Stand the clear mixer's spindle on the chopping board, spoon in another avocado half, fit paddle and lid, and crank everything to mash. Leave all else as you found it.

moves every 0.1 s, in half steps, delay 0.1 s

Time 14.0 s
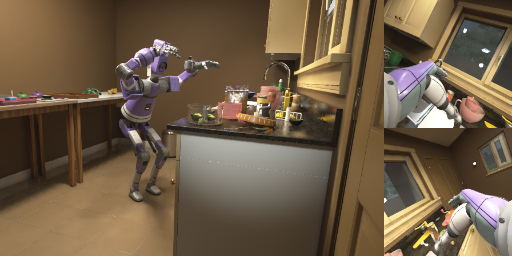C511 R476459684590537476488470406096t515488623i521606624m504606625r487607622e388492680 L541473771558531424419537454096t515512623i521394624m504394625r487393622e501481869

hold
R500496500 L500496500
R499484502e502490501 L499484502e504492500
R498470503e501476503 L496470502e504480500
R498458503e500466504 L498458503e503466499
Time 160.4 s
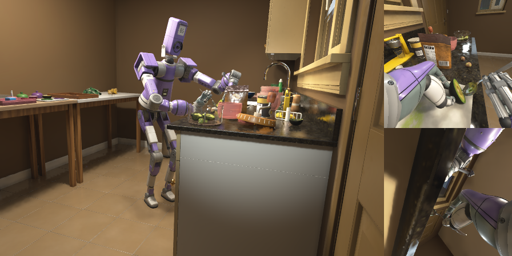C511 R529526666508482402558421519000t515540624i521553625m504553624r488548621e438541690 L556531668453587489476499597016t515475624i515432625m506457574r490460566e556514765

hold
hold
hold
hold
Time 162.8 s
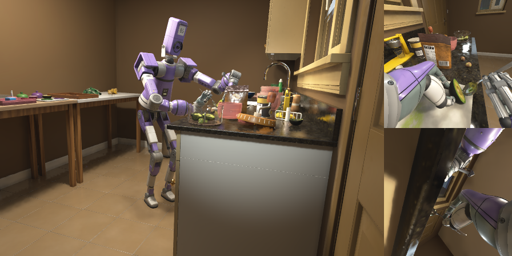C511 R529526666508482402558421519000t515540624i521553625m504553624r488548621e438541690 L556531668453587489476499597016t515475624i515432625m506457574r490460566e556514765

R498502499499500497500 L497498501
R497504501500500496500 L496496500
R497504501500500496500 L496496500
R497504501500500496500
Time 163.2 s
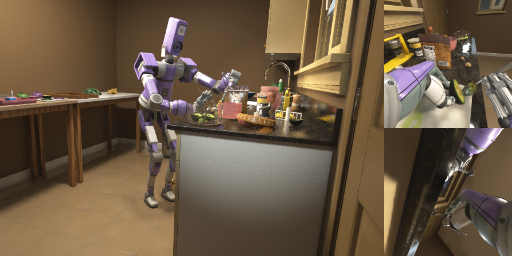C511 R529527666508482402557420519000t515540624i521553625m504553624r488548621e438541690 L555531668453587489476499597016t515475624i515432625m506457574r490460566e556514765

R492504498500498493500 L498498499
R489504496501498491500
R485506494502498489500
R484506495502498489500
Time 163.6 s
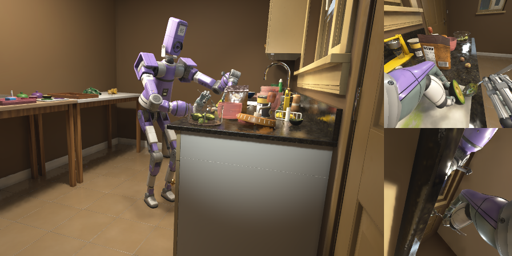C511 R527527665508482402552417520000t515540624i521553625m504553624r488548621e438542690 L555531668453588490476499597016t515475624i515432625m506457574r490460566e556514765

R486506496501496491500
R486504496501496491500
hold
hold
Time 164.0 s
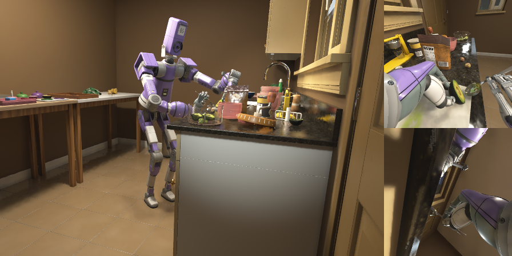C511 R524529665509482402546414520000t515540624i521553625m504553624r488548621e436542690 L555531668453587489476499597016t515475624i515432625m506457574r490460566e556514765

hold
hold
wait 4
R500504500500498500500
R501506498
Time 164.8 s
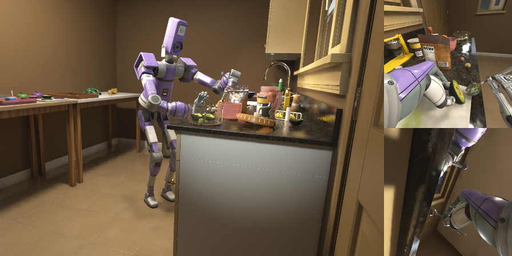C511 R524529665509482402546414520000t515540624i521553625m504553624r488548621e436542690 L555531668453587489476499597016t515475624i515432625m506457574r490460566e556514765

R503506499500498500500
R506502501
R508500502
R508500502
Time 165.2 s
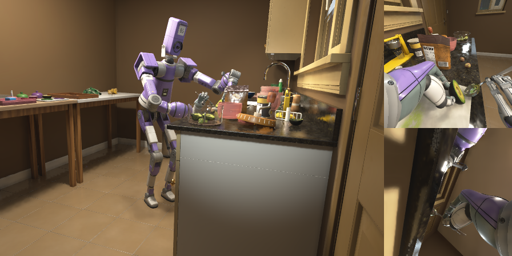C511 R525530665510482402546414521000t515540624i521553625m504553624r488548621e436542690 L555531668453587489476499597016t515475624i515432625m506457574r490460566e556514765

R504502500501498498500 L498498499
R503502499 L497496501
R503504499502498497500 L497496501
L498496499
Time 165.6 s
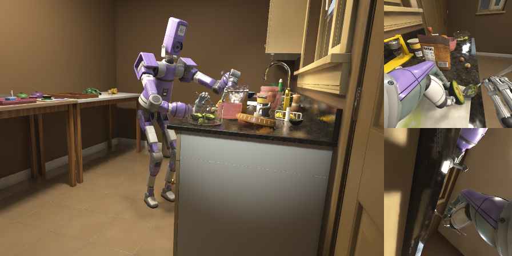C511 R526530665511482402545413521000t515540624i521553625m504553624r488548621e437542691 L554530668453588489476499597016t515475624i515432625m506457574r490460566e556514765

R503504499499498497500 L497496498
R503504499499498497500 L496496500
hold
R502500501501500498500
